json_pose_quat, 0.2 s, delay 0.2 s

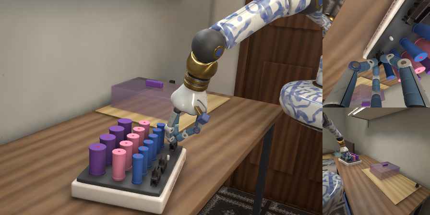R 372 549 88, 26 -8 -96, 92 31 23, 11, tips 0 -4 145, 18 9 146, -15 8 146. Base. Camera -3 1322 445, 46 -83 -31, -86 -50 6
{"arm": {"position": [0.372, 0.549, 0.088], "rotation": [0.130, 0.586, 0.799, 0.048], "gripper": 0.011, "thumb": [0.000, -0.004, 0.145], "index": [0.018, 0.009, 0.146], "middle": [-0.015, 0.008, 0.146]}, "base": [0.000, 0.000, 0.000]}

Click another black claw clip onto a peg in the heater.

{"arm": {"position": [0.372, 0.549, 0.077], "rotation": [0.129, 0.586, 0.799, 0.047], "gripper": 0.000, "thumb": [0.000, -0.002, 0.143], "index": [0.007, 0.006, 0.142], "middle": [-0.007, 0.007, 0.142]}}
